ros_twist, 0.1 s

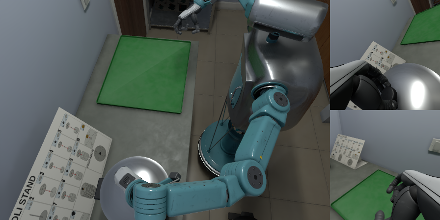R 400 -153 258, -10 54 -84, 98 18 0, 29, tips 17 17 107, 16 77 108, 6 44 74. L 491 566 294, -1 0 -100, -86 50 1, 28, tips 15 -22 124, 22 -65 125, 3 -66 125. Base. Camera 357 701 989, 10 -51 -86, -99 -15 -2

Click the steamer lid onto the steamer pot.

right_twist: {linear: {x: 0.000, y: 0.000, z: 0.000}, angular: {x: 0.00, y: 0.00, z: 0.00}}
right_gripper: {position: 0.029}
right_thumb: {thumb_x: 0.000, thumb_y: 0.000, thumb_z: 0.000}
right_index: {index_x: 0.000, index_y: 0.000, index_z: 0.000}
right_middle: {middle_x: 0.000, middle_y: 0.000, middle_z: 0.000}
left_twist: {linear: {x: -0.001, y: -0.006, z: -0.002}, angular: {x: 0.00, y: 0.00, z: 0.00}}
left_gripper: {position: 0.013}
left_thumb: {thumb_x: -0.014, thumb_y: 0.140, thumb_z: 0.058}
left_index: {index_x: 0.005, index_y: -0.086, index_z: 0.031}
left_middle: {middle_x: -0.002, middle_y: -0.034, middle_z: 0.009}
cmd_vel: {linear: {x: 0.000, y: 0.000}, angular: {z: 0.00}}
